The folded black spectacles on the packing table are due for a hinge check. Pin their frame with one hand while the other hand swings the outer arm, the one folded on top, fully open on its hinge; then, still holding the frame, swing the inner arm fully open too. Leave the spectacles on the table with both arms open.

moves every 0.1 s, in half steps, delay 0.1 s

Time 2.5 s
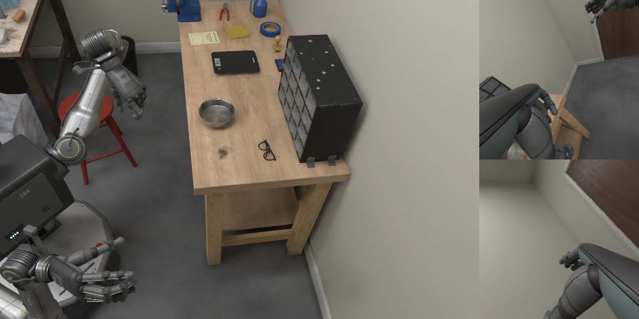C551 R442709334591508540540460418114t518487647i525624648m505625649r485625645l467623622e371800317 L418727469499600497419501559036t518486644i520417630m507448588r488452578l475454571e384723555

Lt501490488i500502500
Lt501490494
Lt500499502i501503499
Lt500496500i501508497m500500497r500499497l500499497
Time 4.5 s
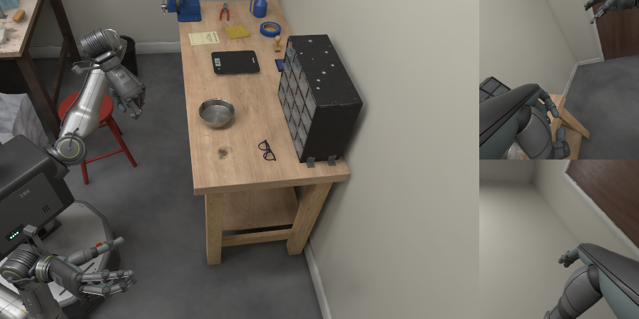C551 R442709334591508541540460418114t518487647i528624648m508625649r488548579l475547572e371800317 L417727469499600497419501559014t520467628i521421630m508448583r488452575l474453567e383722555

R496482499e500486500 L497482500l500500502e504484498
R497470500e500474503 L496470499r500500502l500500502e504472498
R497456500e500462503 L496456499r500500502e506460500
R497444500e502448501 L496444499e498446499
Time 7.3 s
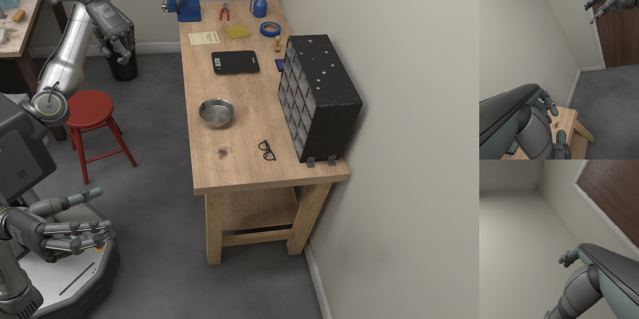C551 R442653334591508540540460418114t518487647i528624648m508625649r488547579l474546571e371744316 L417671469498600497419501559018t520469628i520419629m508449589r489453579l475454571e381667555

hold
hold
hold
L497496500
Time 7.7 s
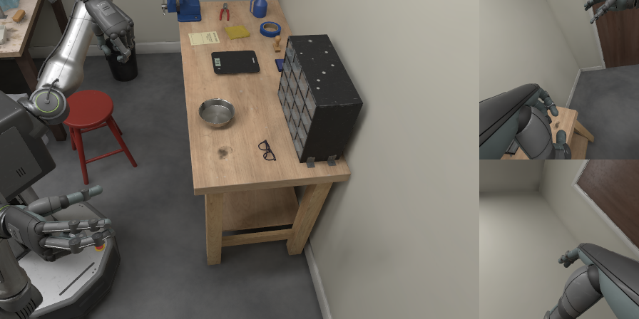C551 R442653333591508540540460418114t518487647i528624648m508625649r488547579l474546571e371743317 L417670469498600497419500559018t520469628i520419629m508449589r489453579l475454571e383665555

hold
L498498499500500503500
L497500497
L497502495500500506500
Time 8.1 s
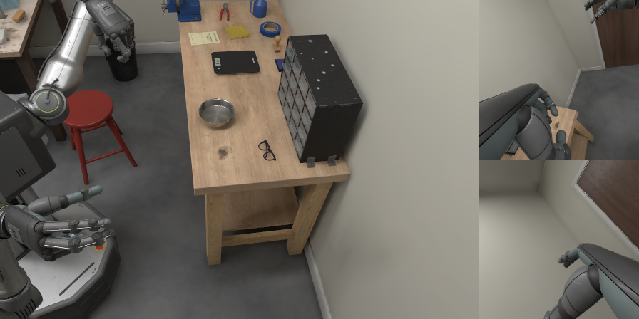C551 R442652334591508540540460418114t518487647i528624648m508625649r488547579l474546571e371743317 L417670469498600497419500559018t520469628i520419629m508449589r489453579l475454571e383665555

L495502493499500507500
L497504492498502511500
L497506492498502514500
L496506489498502517500
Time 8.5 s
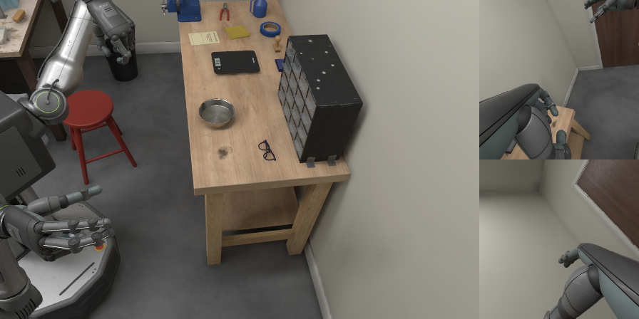C551 R442652333591508540540460418114t518487647i528624648m508625649r488547579l474546571e371743317 L417671468493600496420497559018t520469628i520419629m508449589r489453579l475454571e383664555

L498508487500502518500
L496506486499502520500
L496508486497502521500
L497508485496502523500
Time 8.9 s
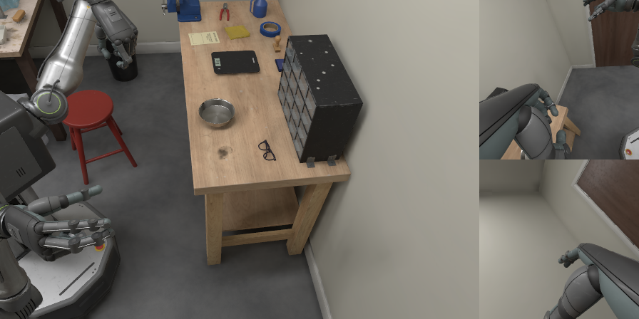C551 R442652333591508540540460418114t518487647i528624648m508625649r488547579l474546571e371743317 L416672466483598496421488560018t520469628i520419629m508449589r489453579l475454571e384663553

L499510483496502526500
L498508480497502529500
L497506479495500530500
L498506477494500532500
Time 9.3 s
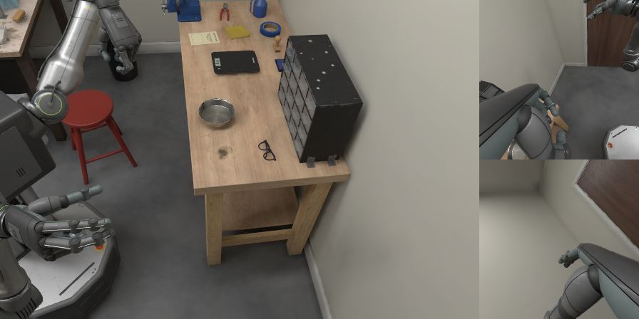C551 R442652334591508540540460418114t518487647i528624648m508625649r488547579l474546571e371743317 L416674464468595495424478562018t520469628i520419629m508449589r489453579l475454571e386661552

L501504477494500532500
L504504477493498533500
L505504475491498535500
L508502472490496536500
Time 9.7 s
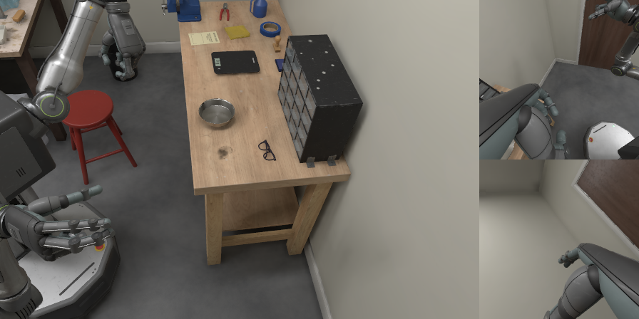C551 R442652334591508540540460418114t518487647i528624648m508625649r488547579l474546571e371742317 L416675460452587491429467562018t520469628i520419629m508449589r489453579l475454571e387658549

L511500472489496538500
L515498473489494538500
L518498473489494538500
L522498471487492539500
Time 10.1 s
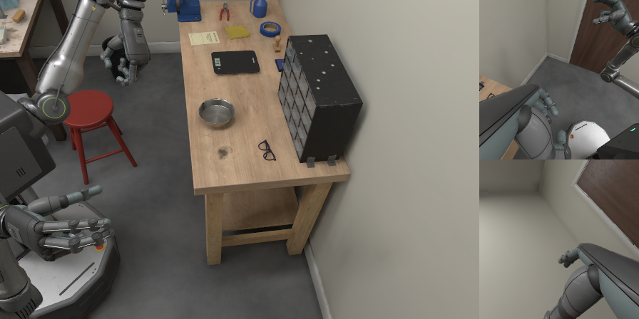C551 R442652333591508540540460418114t518487647i528624648m508625649r488547579l474546571e371742317 L417674455435575485436456563018t520469628i520419629m508449589r489453579l475454571e390656546

L526498470486490538500
L530496471486488538500
L535496472486486538500
L540496471486486538500
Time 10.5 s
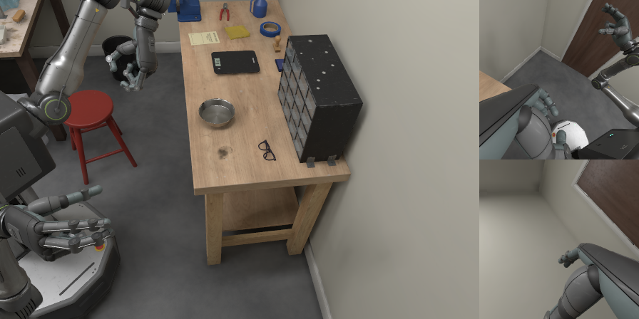C551 R442652333591508540540460418114t518487647i528624648m508625649r488547579l474546571e371742317 L422674450422558477443448563018t520469628i520419629m508449589r489453579l475454571e394655542

L546496471483484538500
L552498473484482537500
L556500474483480535500
L561502478483480535500
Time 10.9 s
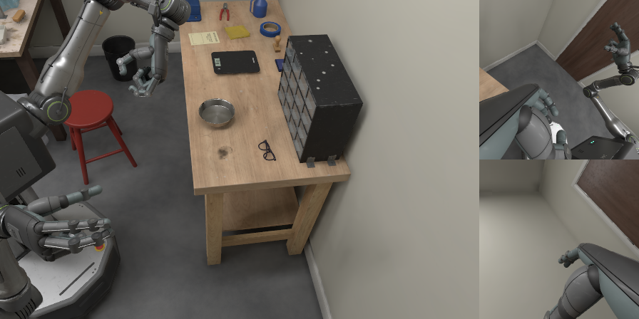C551 R442652333591508540540460418114t518487647i528624648m508625649r488547579l474546571e371742317 L429672445414538466449442564018t520469628i520419629m508449589r489453579l475454571e398653538

L565502479484478534500
L569504480484476534500
L572508483484476531500
L575512486485474530500
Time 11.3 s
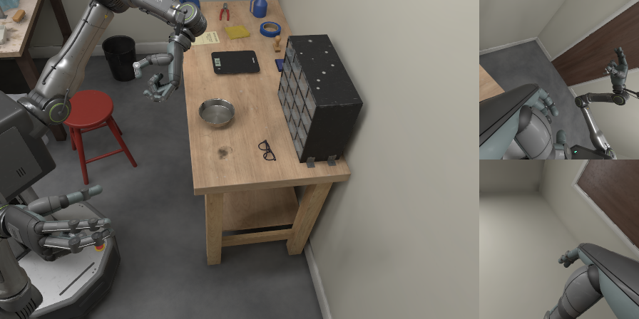C551 R442652333591508540540460418114t518487647i528624648m508625649r488547579l474546571e371742317 L440672441413518453453438563018t520469628i520419629m508449589r489453579l475454571e403653534

L579514491485474530500
L580516495487472528500
L582518496486472525500
L582522499488472524500
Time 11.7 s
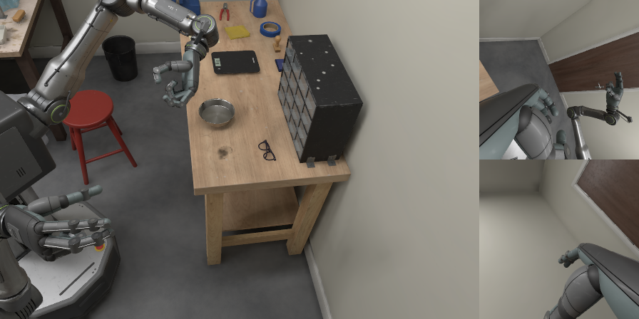C551 R442652333591508540540460418114t518487647i528624648m508625649r488547579l474546571e371742317 L453674439419500441455436562018t520469628i520419629m508449589r489453579l475454571e408654530

L582524502488472524500
L581526506489472522500
L580528511489470519500
L579530515490470518500
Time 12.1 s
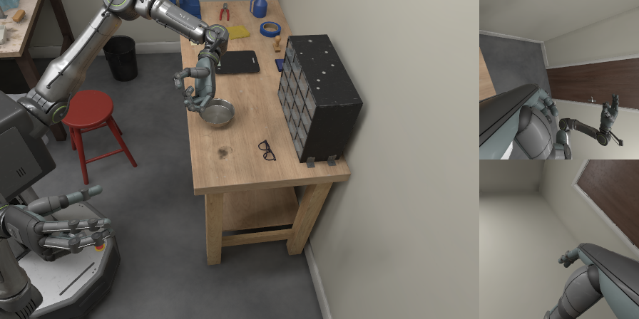C551 R442652333591508540540460418114t518487647i528624648m508625649r488547579l474546571e371742317 L468677439430486430454434560018t520469628i520419629m508449589r489453579l475454571e413656526

L577532518490472518500
L574534518491474516500
L571534519493474515500
L567534520494474513500
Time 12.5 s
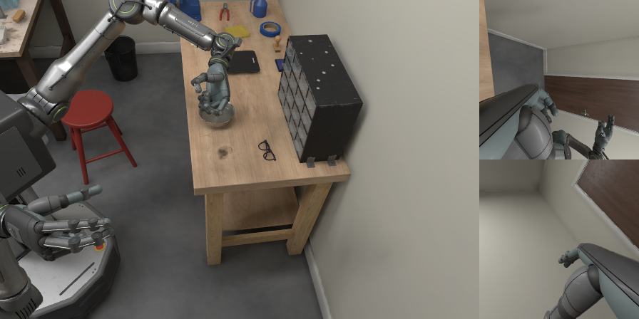C551 R442652334591508540540460418114t518487647i528624648m508625649r488547579l474546571e371742317 L481682442443475422452433556018t520469628i520419629m508449589r489453579l475454571e418659524

L564532523495474512500
L557532525495476512500
L554530526497478510500
L550530524497480510500
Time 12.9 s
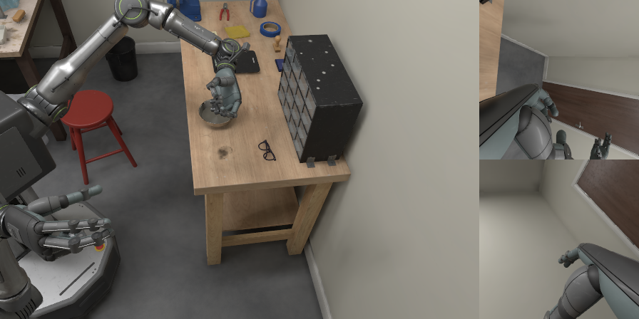C551 R442652334591508540540460418114t518487647i528624648m508625649r488547579l474546571e371742317 L493688445455470416449431552018t520469628i520419629m508449589r489453579l475454571e421661522

L546528523496480507500
L541526522496482507500
L536524523498482506500
L531520522498484506500
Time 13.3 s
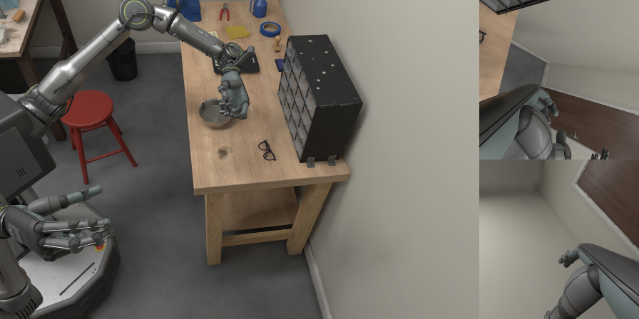C551 R442652333591508540540460418114t518487647i528624648m508625649r488547579l474546571e371742317 L501693449466466412447430548018t520469628i520419629m508449589r489453579l475454571e424664521

L527518521499486504500
L523516517499488504500
L520512514499490504500
L514510512
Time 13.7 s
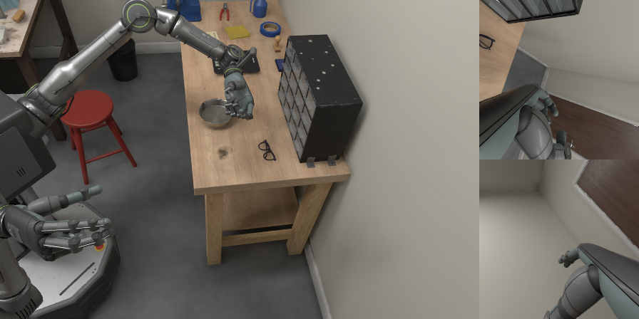C551 R442652334591508540540460418114t518487647i528624648m508625649r488547579l474546571e371742317 L507696452473464410446429544018t520469628i520419629m508449589r489453579l475454571e425665521

L508506509499494502500
L505504507
hold
hold
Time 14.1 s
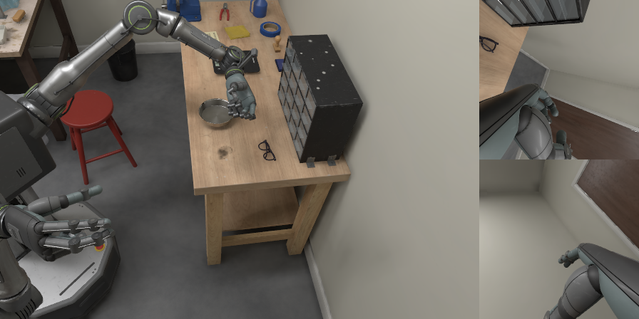C551 R442652333591508540540460418114t518487647i528624648m508625649r488547579l474546571e371742317 L509698453476464410445429543018t520469628i520419629m508449589r489453579l475454571e426666520

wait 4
L494494500
L493494499
hold
hold
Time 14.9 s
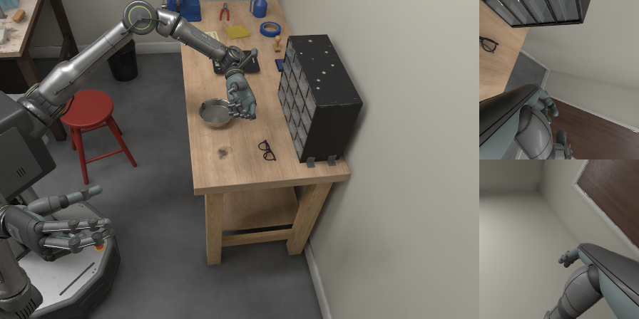C551 R442652333591508540540460418114t518487647i528624648m508625649r488547579l474546571e371742317 L509697454477464410445429543018t520469628i520419629m508449589r489453579l475454571e426666520

hold
L496498502500498503500
L501504508500492513500
L506512518499482526500
L509520523498476536500
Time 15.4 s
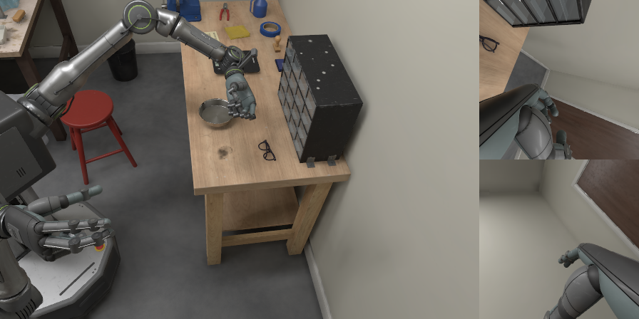C551 R442652333591508541540460418114t518487647i528624648m508625649r488547579l474546571e371742317 L509698454478463410446428543018t520469628i520419629m508449589r489453579l475454571e426666521

L510524525497474540500
L510528522496472541500
L513528519493472542500
L511528518490472542500
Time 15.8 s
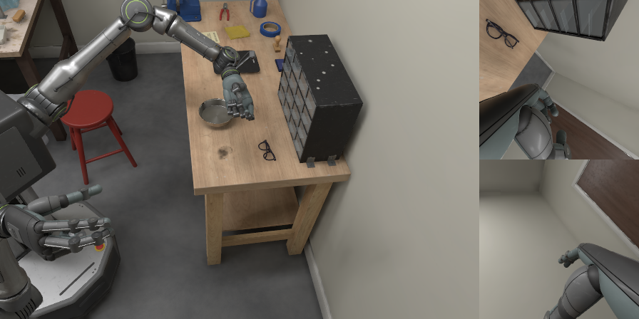C551 R442652334591508541540460418114t518487647i528624648m508625649r488547579l474546571e371742317 L512702457498459409456418537018t520469628i520419629m508449589r489453579l475454571e421670531

L510528516486472541500
L510528516485472539500
L507530516480474538500
L504532520476476537500
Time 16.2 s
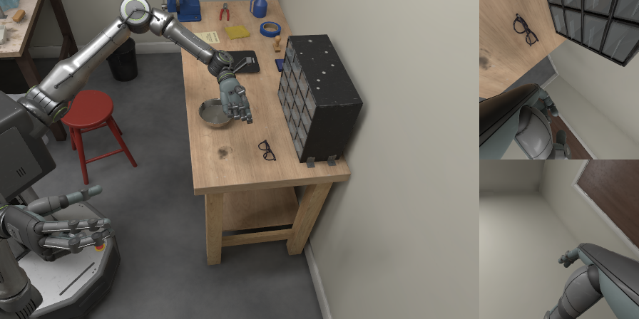C551 R442652333591508541540460418114t518487647i528624648m508625649r488547579l474546571e371742316 L516707460522455413470412537018t520469628i520419629m508449589r489453579l475454571e418677540

L502532520472478536500
L502534520470478535500
L502536520470478535500
L503536515472478536500
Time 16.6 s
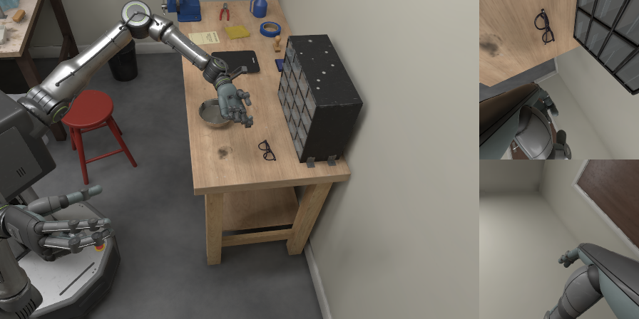C551 R442652334591508541540460418114t518487647i528624648m508625649r488547579l474546571e371742316 L519712463542450424482414547018t520469628i520419629m508449589r489453579l475454571e416686547

L504536514472478536500
L507534511473478538500
L508536509475478539500
L509536508475480539500
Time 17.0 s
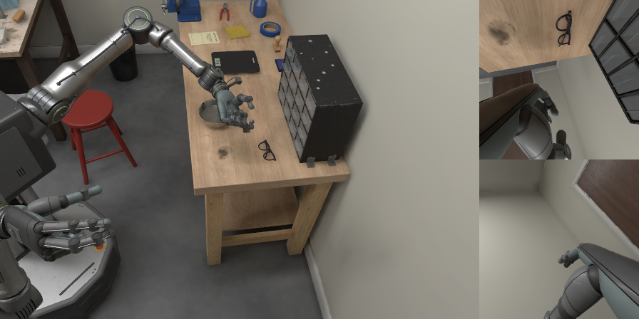C551 R442652333591508541540460418114t518487647i528624648m508625649r488547579l474546571e371742316 L522719466560449439492420559018t520469628i520419629m508449589r489453579l475454571e415695552

L509536508476480540500
L510534506476478540500
L510534506476478540500
L509532505475476539500
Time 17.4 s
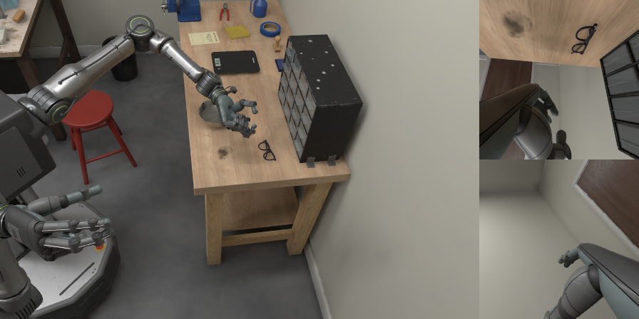C551 R442652334591508541540460418114t518487647i528624648m508625649r488547579l474546571e371742317 L526725468577457453502428569018t520469628i520419629m508449589r489453579l475454571e415705555

L509534505476476537500
L508532507476476537500
L506532505476476537500
L506532505475476539500
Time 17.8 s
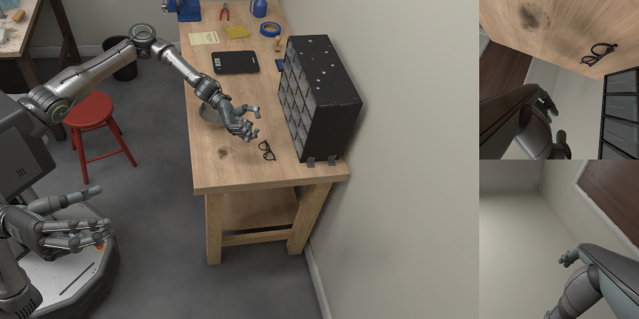C551 R442652333591508540540460418114t518487647i528624648m508625649r488547579l474546571e371742316 L530732469590469469506439579018t520469628i520419629m508449589r489453579l475454571e416714556

L506530505474476536500
L506530505474474536500
L505528507473474535500
L505528507473472535500
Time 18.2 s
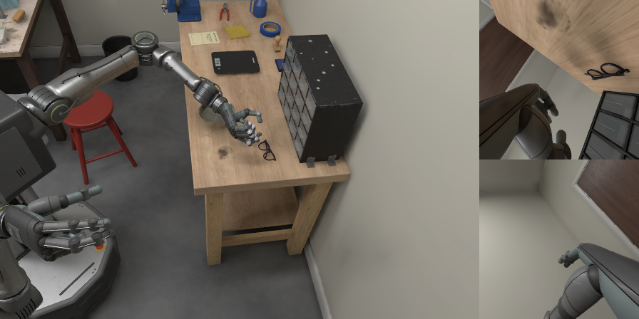C551 R442652333591508540540460418114t518487647i528624648m508625649r488547579l474546571e371742317 L533738471598486485506452587018t520469628i520419629m508449589r489453579l475454571e417721555

L505526507473474532500
L502516504480480523500
hold
L496500502
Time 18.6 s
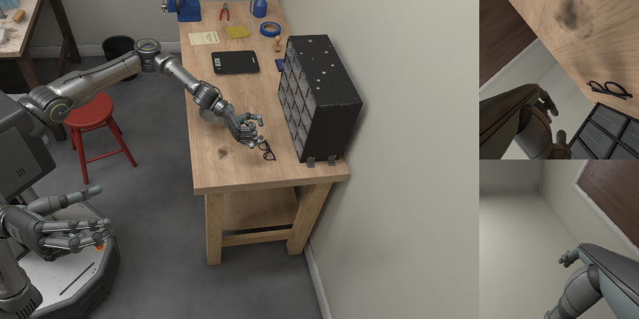C551 R442652333591508540540460418114t518487647i528624648m508625649r488547579l474546571e371742317 L534744472600502500501465594018t520469628i520419629m508449589r489453579l475454571e419727553

hold
hold
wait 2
L499504502492492509500
L502512504483482520500
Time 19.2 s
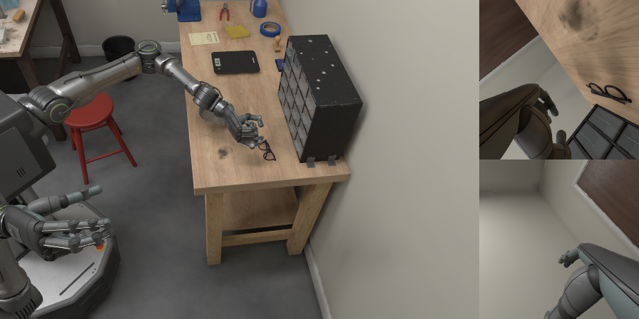C551 R442652334591508541540460418114t518487647i528624648m508625649r488547579l474546571e371742317 L535744472600504502500467594018t520469628i520419629m508449589r489453579l475454571e419728553

L506518505475474526500
L508522507472470529500
L508520507472468529500
L506518505471468528500
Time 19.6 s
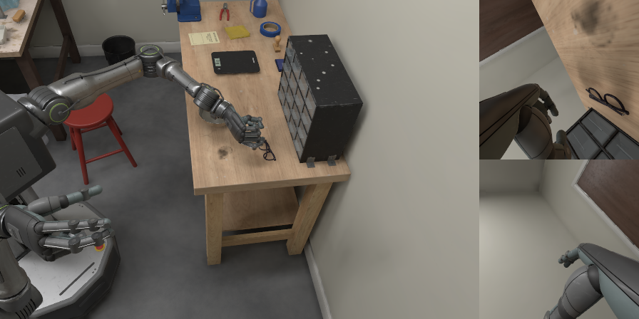C551 R442652333591508540540460418114t518487647i528624648m508625649r488547579l474546571e371742317 L536748474598517512492477597018t520469628i520419629m508449589r489453579l475454571e421732551

L506516505471468528500
L506516505469468526500
L508514507471466525500
L505514507471466525500
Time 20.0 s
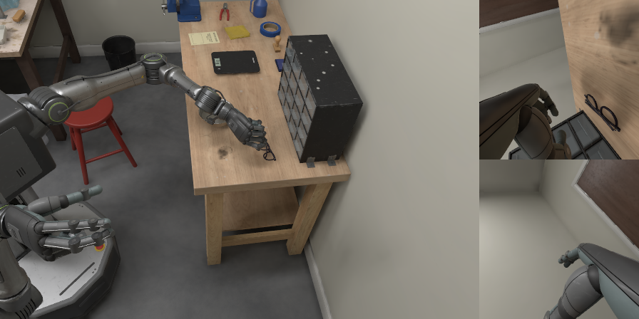C551 R442652333591508540540460418114t518487647i528624648m508625649r488547579l474546571e371742317 L537752475591535524478490597018t520469628i520419629m508449589r489453579l475454571e425738547

L505512507472464523500
L505512507472464523500
L506510505471464522500
L506510505472464521500
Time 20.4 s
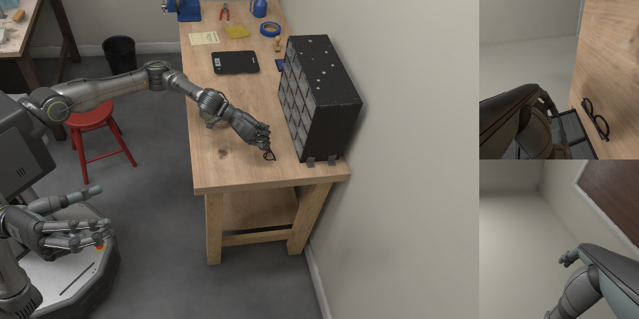C551 R442652333591508540540460418114t518487647i528624648m508625649r488547579l474546571e371742317 L538755477579551534460501592018t520469628i520419629m508449589r489453579l475454571e428743542

L505508504472462521500
L505508504472462521500
L505508504472462518500
L505508504472462518500
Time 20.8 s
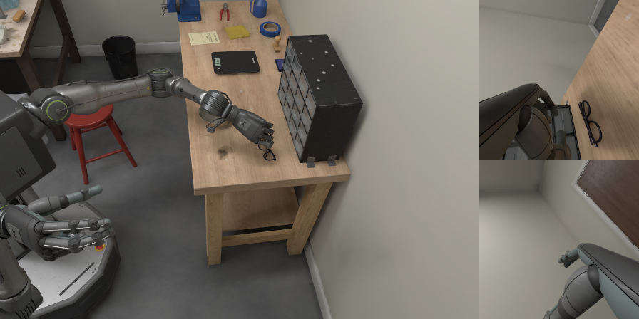C551 R442652333591508540540460418114t518487647i528624648m508625649r488547579l474546571e371742317 L539758478565566539442509581018t520469628i520419629m508449589r489453579l475454571e432747536

L505506504473460516500
L503504503473460519500
L503504503474460518500
L503504503474460518500
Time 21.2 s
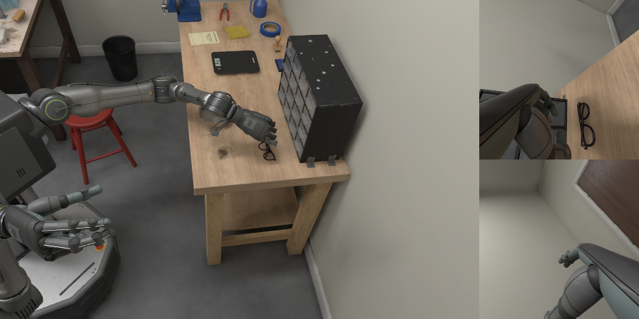C551 R442652334591508540540460418114t518487647i528624648m508625649r488547579l474546571e371742317 L539760479549578540425514564018t520469628i520419629m508449589r489453579l475454571e436749530

L503504503476458516500
L505504504476458516500
L503504503476458516500
L503502503477458515500
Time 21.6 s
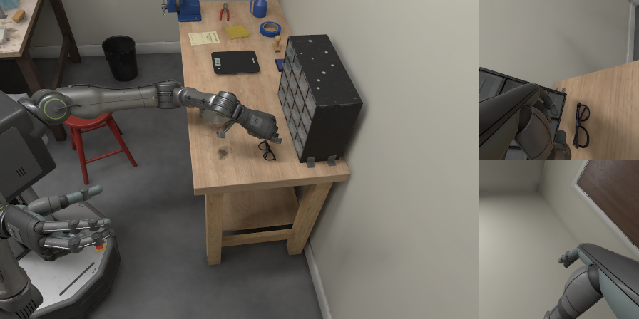C551 R442652334591508540540460418114t518487647i528624648m508625649r488547579l474546571e371742317 L539762479532587537411514544018t520469628i520419629m508449589r489453579l475454571e440751523

L503504503477456515500
L503502503479456516500
L502504501479456516500
L502504501480456517500
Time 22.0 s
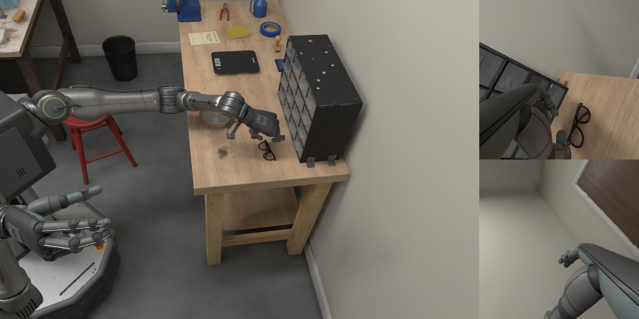C551 R442652333591508540540460418114t518487647i528624648m508625649r488547579l474546571e371742317 L540763479516594531403510520018t520469628i520419629m508449589r489453579l475454571e444751516

L503504503481454516500
L503504503481454516500
L503506503484454515500
L502506501486456517500
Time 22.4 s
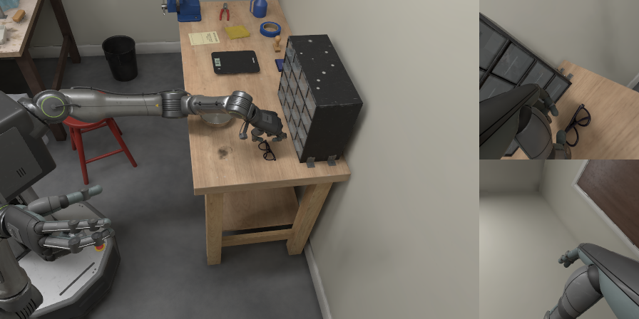C551 R442652333591508540540460418114t518487647i528624648m508625649r488547579l474546571e371742317 L540765479500598522400502495018t520469628i520419629m508449589r489453579l475454571e448750508

L502506501487460515500
L499506502490468512500
L499502502493478508500
hold
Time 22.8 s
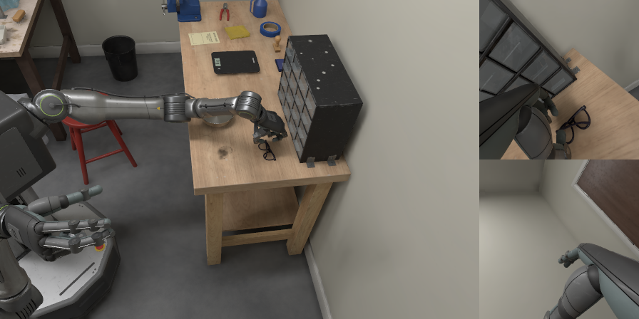C551 R442652333591508540540460418114t518487647i528624648m508625649r488547579l474546571e371742317 L540766479488598513404492472018t520469628i520419629m508449589r489453579l475454571e452747500

hold
hold
hold
hold
